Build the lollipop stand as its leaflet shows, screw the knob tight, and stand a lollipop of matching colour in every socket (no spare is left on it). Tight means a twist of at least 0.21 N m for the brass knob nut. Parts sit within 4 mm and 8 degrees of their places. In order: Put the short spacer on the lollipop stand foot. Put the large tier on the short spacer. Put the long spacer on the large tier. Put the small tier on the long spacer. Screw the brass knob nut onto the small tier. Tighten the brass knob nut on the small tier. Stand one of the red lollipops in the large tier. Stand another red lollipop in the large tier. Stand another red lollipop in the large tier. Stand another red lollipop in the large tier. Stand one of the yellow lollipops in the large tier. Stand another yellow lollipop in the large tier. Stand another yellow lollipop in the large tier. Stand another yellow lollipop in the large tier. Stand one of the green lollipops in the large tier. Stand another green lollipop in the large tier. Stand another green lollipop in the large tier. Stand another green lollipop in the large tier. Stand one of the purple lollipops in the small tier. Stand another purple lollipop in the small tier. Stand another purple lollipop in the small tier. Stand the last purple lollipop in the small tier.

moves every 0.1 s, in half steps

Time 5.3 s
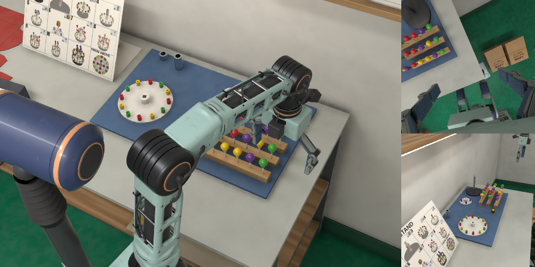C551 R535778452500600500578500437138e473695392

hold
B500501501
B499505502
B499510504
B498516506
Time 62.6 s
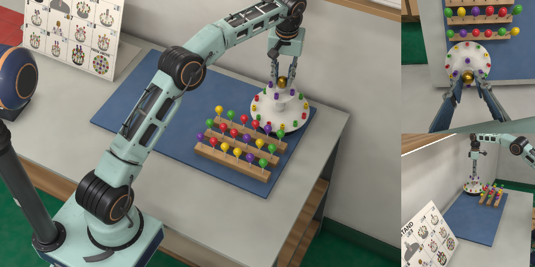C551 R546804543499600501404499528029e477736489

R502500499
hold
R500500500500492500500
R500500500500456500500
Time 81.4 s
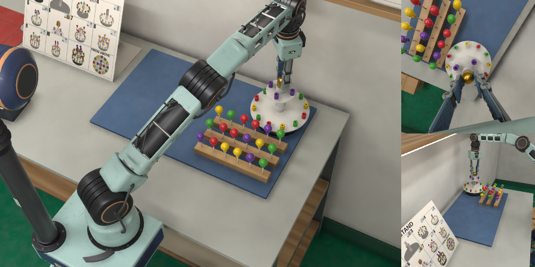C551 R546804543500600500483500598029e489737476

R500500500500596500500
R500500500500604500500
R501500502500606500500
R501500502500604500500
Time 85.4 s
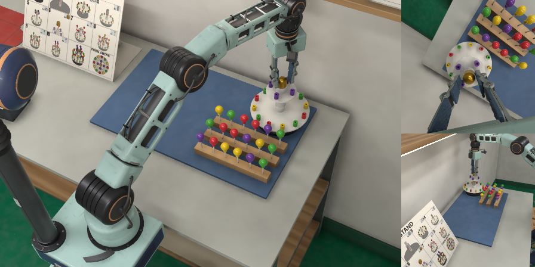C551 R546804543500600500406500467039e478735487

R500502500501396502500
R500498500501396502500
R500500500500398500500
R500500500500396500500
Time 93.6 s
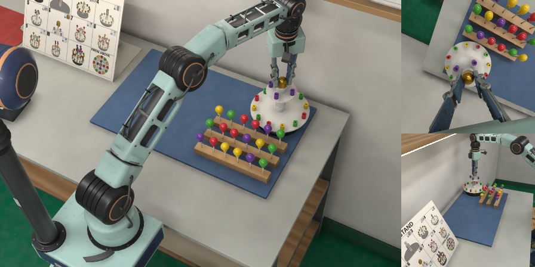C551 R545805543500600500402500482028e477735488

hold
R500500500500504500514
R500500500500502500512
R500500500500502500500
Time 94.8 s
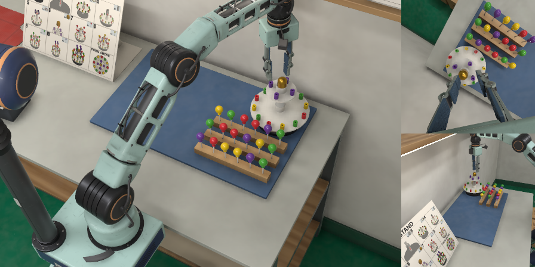C551 R540795541504600494406502465043e471728487

R429532470489468493500
R427536469489468493500
R428538471487468494500
R430540472487468494506
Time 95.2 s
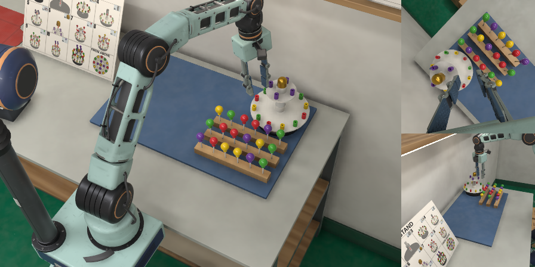C551 R526801535511599488416503446043e455715482

R440544475488468495500
R454548481488470495500
R474548490491476497500
R488540495493484498500
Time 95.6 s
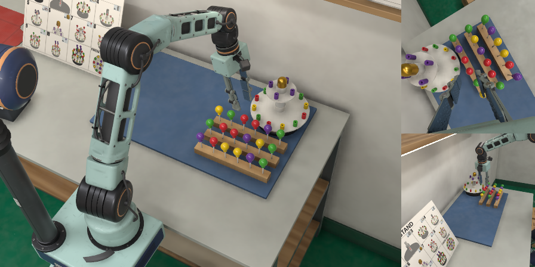C551 R513813530520597483433501426039e448711480

R497522499496492499500
hold
hold
hold
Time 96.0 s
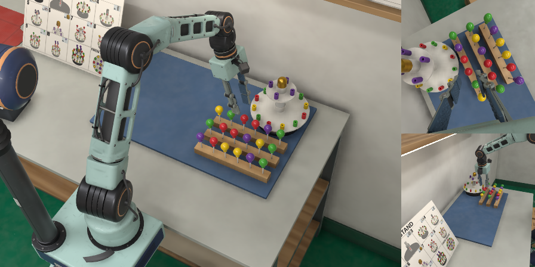C551 R513816530521596482436500423039e448712481

R506528492
R510554486
R512558486
R509546489
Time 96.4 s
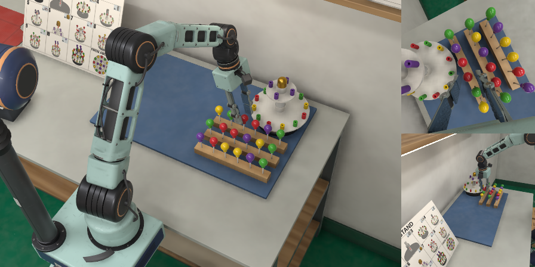C551 R515826527520596482435499424039e450714484

R504524494
hold
hold
R500500500500500500481
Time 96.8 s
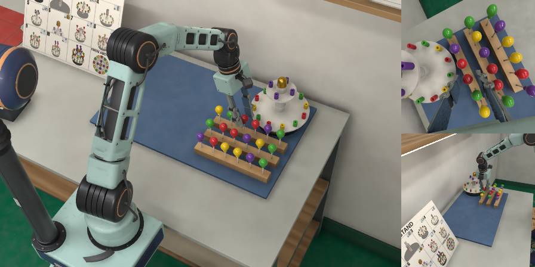C551 R515828527521596482435500424039e451715484

hold
hold
hold
R500494500
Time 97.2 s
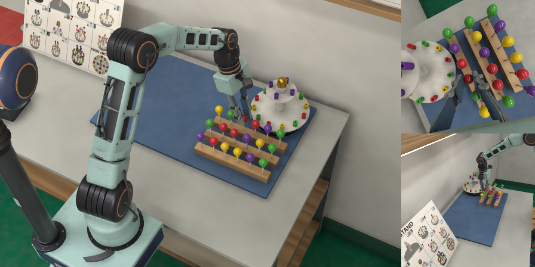C551 R515828527520596482435499424024e451715485

R500468500
R501440502502494499496
R500426506502482499500
R503430516500470500500
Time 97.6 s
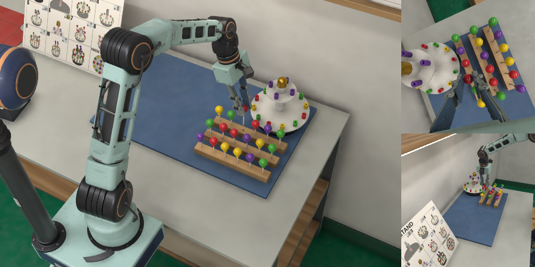C551 R515817528522596485440501420023e449711480

R507446535498464501500
R511466553498462501500
R517478566500462500500
R523484570500462500500
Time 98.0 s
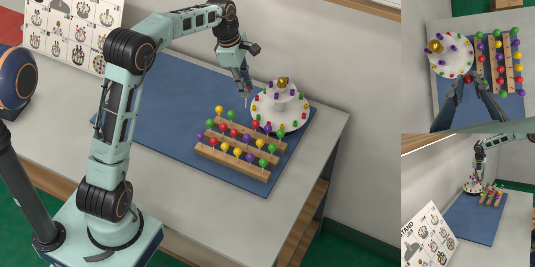C551 R519807540525596491469499405023e450712480

R528486567502462499500
R534486559502464499500
R539486550502464499500
R546486546502462499500
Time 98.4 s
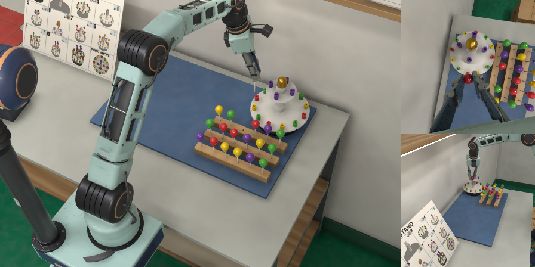C551 R527804553527596499497500400023e456717485

R552486538502462499500
R558486530502462499500
R566488521502462499500
R571486517502462499500
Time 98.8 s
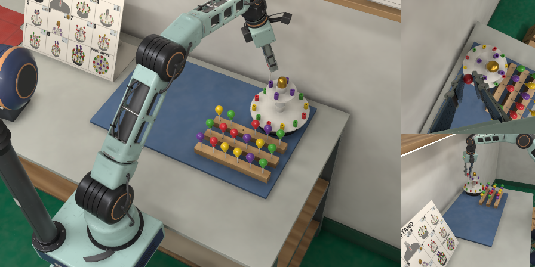C551 R540801559526596507526500403023e466724486

R571490511502462499500
R565500506502464499500
R551518502501464497500
R532536500499468498500
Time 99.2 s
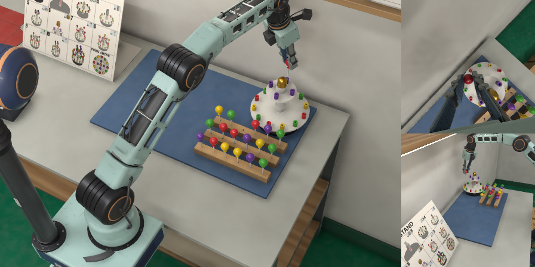C551 R553803560523596514551500414023e477732485

R513542502499480498500
R504540501500490500500
R500526500
hold
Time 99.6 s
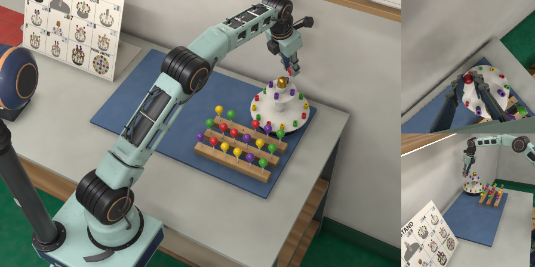C551 R554810560522596516557500418023e479734485

hold
hold
R508502504501500497500
R513506506
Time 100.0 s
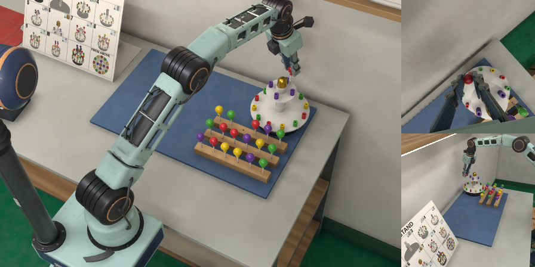C551 R554810560523596516557500418023e479734485

R508514504501500497500
R503522501
R501522502497500499500
R499520503
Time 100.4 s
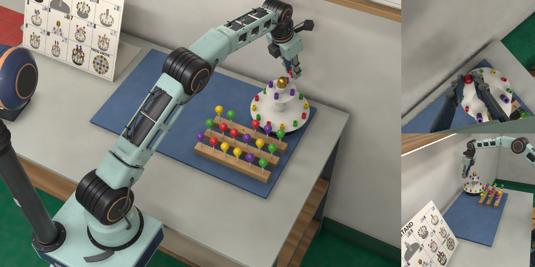C551 R555814561524596516557499418023e480735486

R499512503498500501500
R500502500
hold
hold
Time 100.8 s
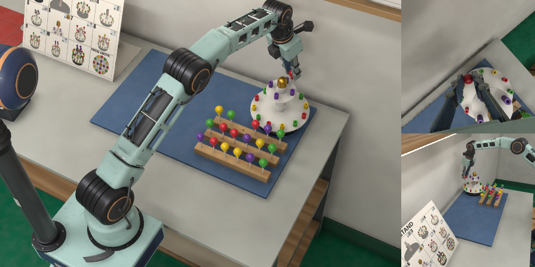C551 R555815561524596515557498418023e480737487

R500502500500500500514
R500502500500500500509
R500500500
hold
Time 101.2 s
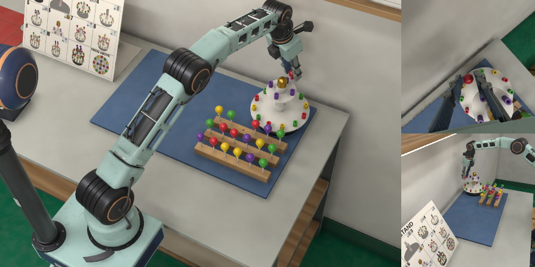C551 R555815561524596515557498418032e480737487

R500482500
R500454500
R496428495499506503500
R486412483496516508500
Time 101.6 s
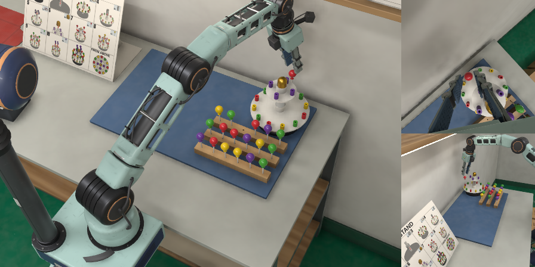C551 R555804560523596513554499416033e479735486

R474424464495522512507
R458452442496524514500
R446476425496522514500
R441494420497520511500
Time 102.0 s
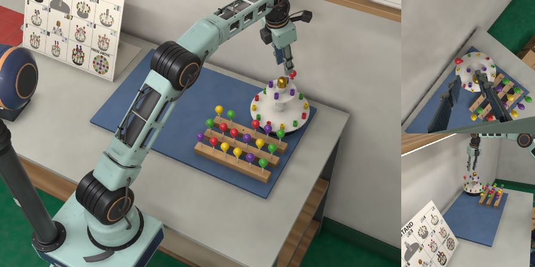C551 R545794547516598508539501408040e474725480

R438506417497520509500e460430441
R440508418495518510500e463442445
R441514420495518512500
R443526422496522514500
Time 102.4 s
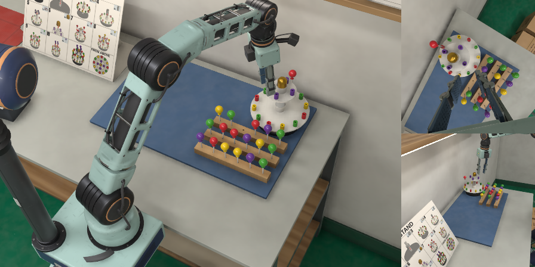C551 R531797529510599504526502403040e465710467

R453546438496522514500
R465570457494522514500
R479576475495518512500
R493564490496514508500
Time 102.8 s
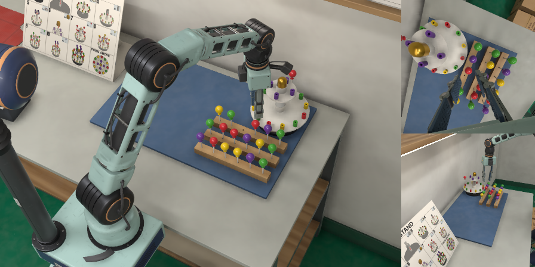C551 R524811521501600501511501401040e463709465

R499540496497508505500
R500518500
hold
hold
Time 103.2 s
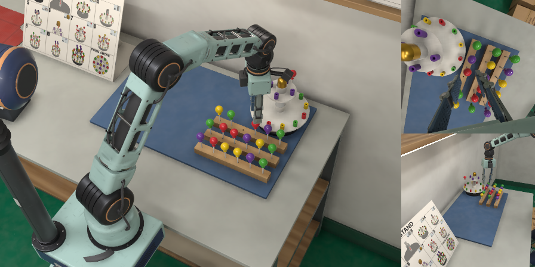C551 R524815521500600500508500400040e465711467

hold
R499528503
R497554505
R497560505
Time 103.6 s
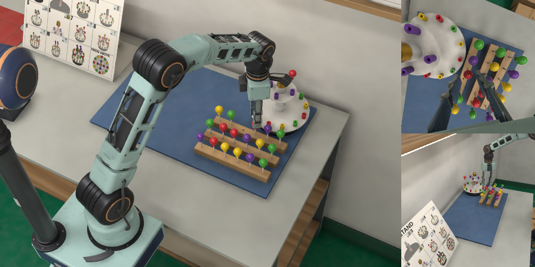C551 R524821521500600500508500400040e467712469

R499546503
R500526500
hold
hold
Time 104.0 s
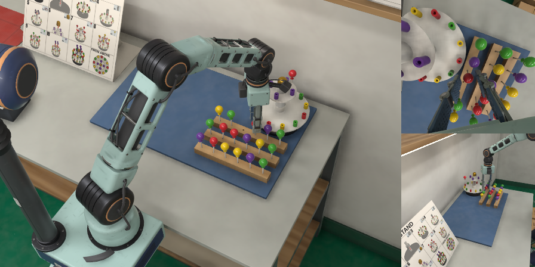C551 R524827522500600500508500400040e469714470

R500498500500500500481
hold
hold
hold
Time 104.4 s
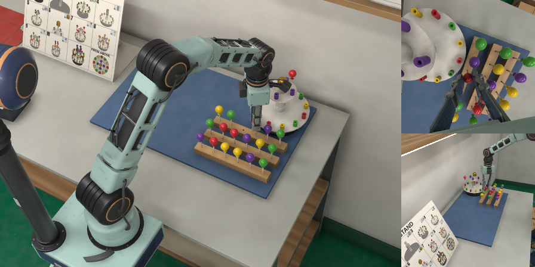C551 R524827522500600500508500400024e469714470

R500496500
R500468500
R499438503500500500496
R500418515
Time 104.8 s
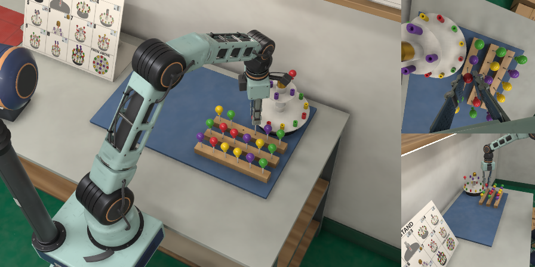C551 R524818522500600500508500400024e467712469

R504414532
R507430561
R508454584
R508466598
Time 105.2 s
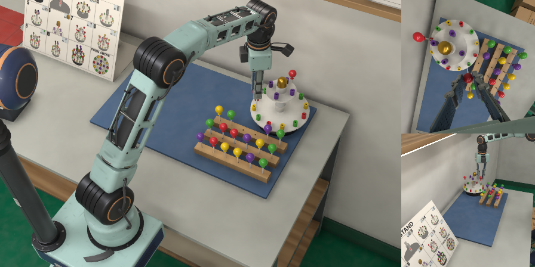C551 R526804536499600500508500400024e467715473

R508474596
R506496584
R505524568
R505540541
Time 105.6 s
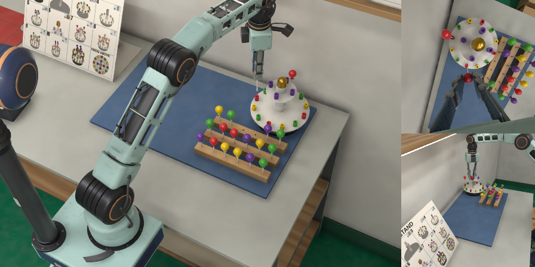C551 R527805553499600499508499400024e472727485

R502542514
R501526502
hold
hold
hold
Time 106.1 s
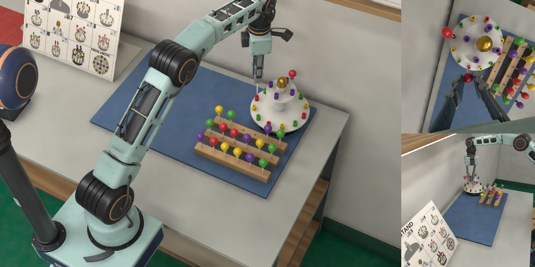C551 R527809554499600500508500400024e472729487

R501508496
R501516491
R500520494499500498500
R498520501497500497500
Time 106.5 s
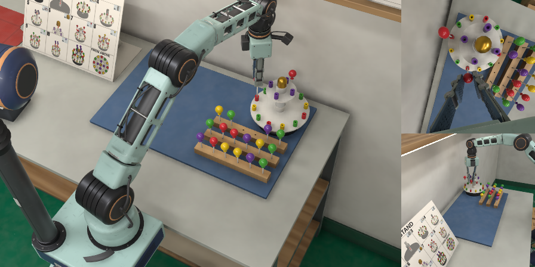C551 R527812553500600500508500400024e472729486

R497520505494500496500
R497520505494500496500
R499512503497500497500
hold
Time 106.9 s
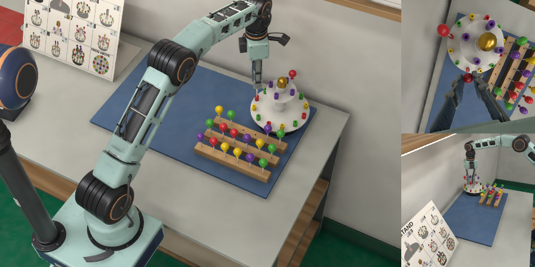C551 R527815554503600496508496400024e471730489

hold
R500504500500500500515
R500504500500500500509
hold
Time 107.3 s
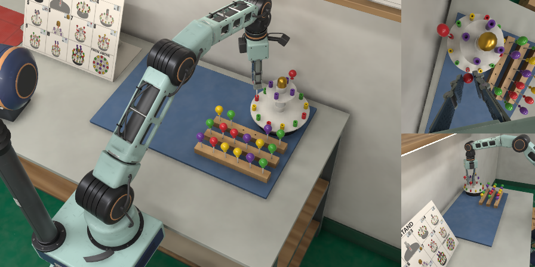C551 R527815554503600496508496400027e471730489

hold
hold
hold
hold
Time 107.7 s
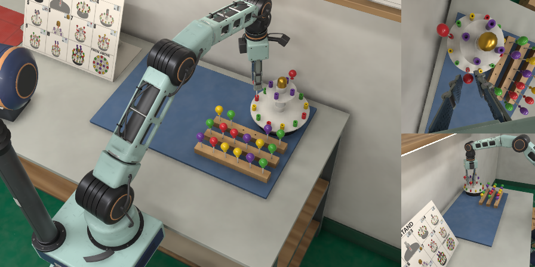C551 R527816554503600497508496400033e471730489

hold
R500494500
R500466500
R496438495499502498506
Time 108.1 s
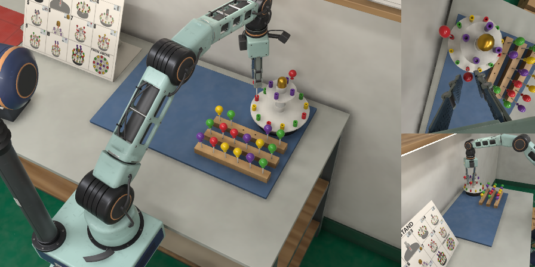C551 R527813554503600497508496400033e471730489

R483438468501506496500
R467458437503510495500
R458482415503510495500
R453504406501510496500
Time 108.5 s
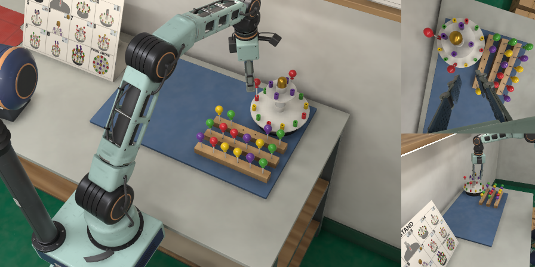C551 R519804539507600498501498400039e462715478

R450514405501510496500
R450514405500508494500
R452520408500508494500
R457530417501510496500
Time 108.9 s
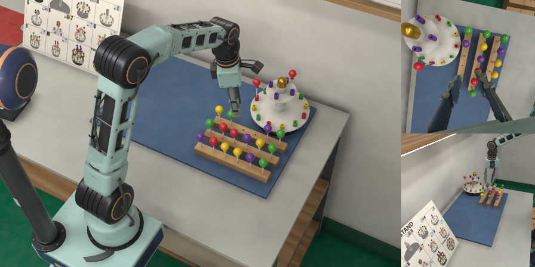C551 R510807521512599499495500400039e449702462

R473540443499508498500
R488544475499506498500
R496530493
hold
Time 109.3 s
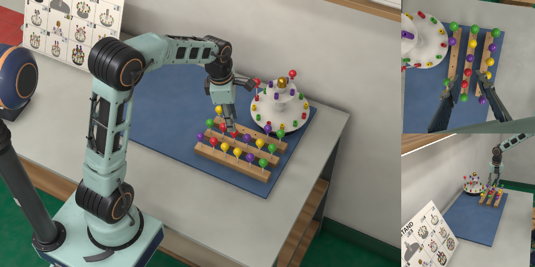C551 R506815513514599499491500400039e446700458

hold
hold
R501528502
R503554503
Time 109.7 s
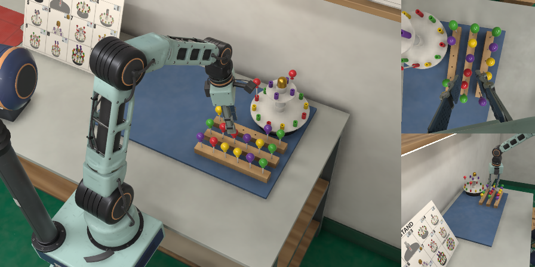C551 R506819513513599499491500400039e447701460

R506560504e524516524
R506548500
R504524499
R500508500
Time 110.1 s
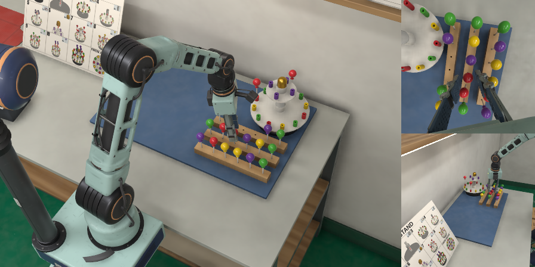C551 R507827514513599499491500400039e452704464

hold
R500500500500500500482
hold
hold
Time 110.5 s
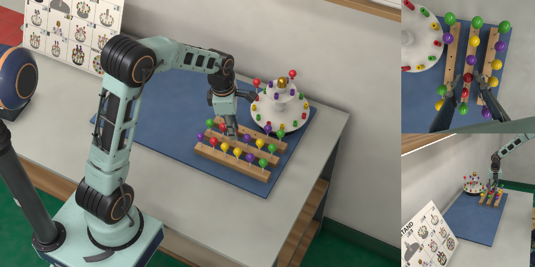C551 R507828514513599499491500400024e452704464

hold
R500494500
R500466500
R500436500500498500496
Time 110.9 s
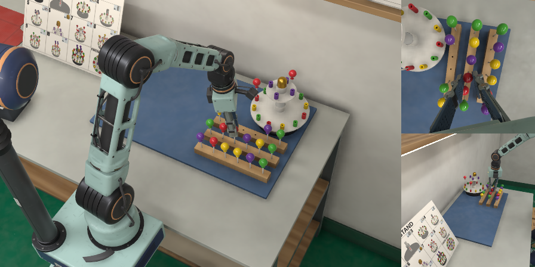C551 R507825514514599499491500400024e451703463

R500412500
R504402501500498500500
R527412500
R555434501498496501500
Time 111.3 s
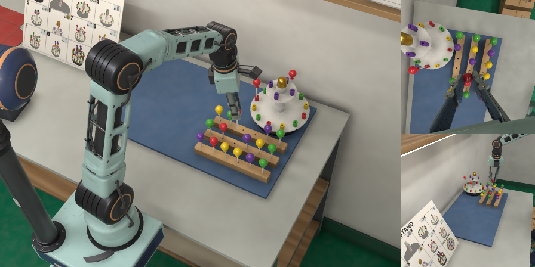C551 R511803514514599499493500400024e446699456

R582464505
R599488508500498500500
R606500516500498500500
R605500525501496497500
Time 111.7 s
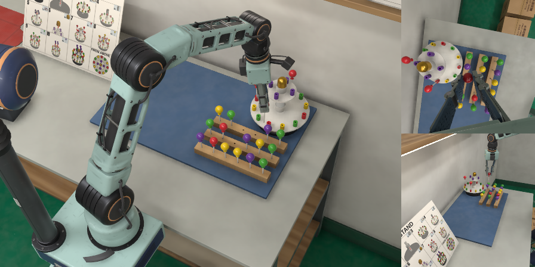C551 R532799517512599499495500400024e457705462

R597498534501496497500
R595498541501496497500
R590500551
R585502557501498497500
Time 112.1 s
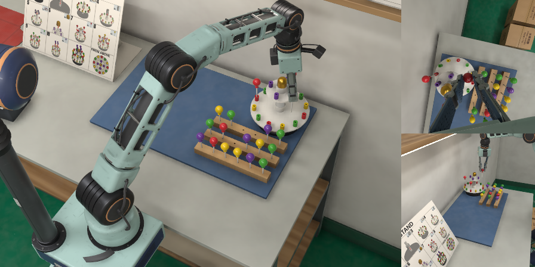C551 R552799526513599499497500400024e472718473

R569522551501496497500
R553546540501496497500
R529552524
R507544510
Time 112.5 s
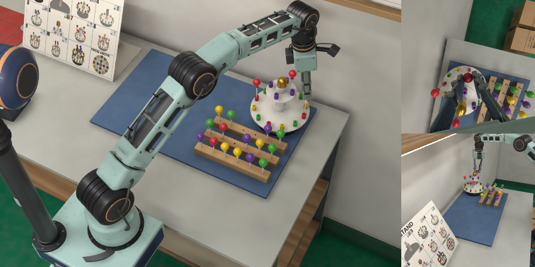C551 R562806533513599500499500400024e483733480

R498524501
hold
R500500500
hold
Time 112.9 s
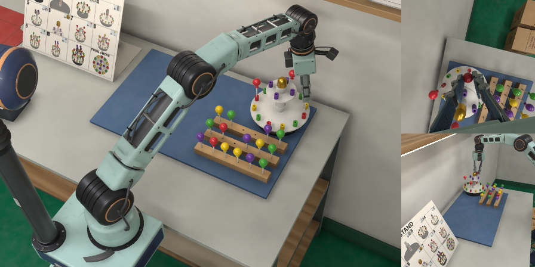C551 R562810533514599500499500400024e483733480

hold
hold
R501510497
R502520493
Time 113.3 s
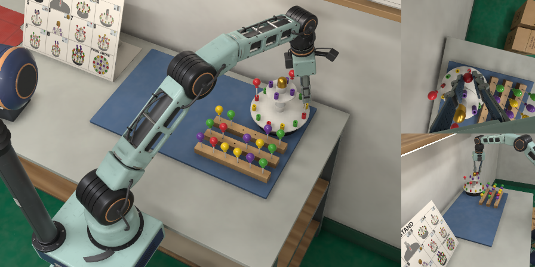C551 R562811533514599500499500400024e483733480

R503526495499500504500
R504528499500498506500
R504518501499498504500
hold
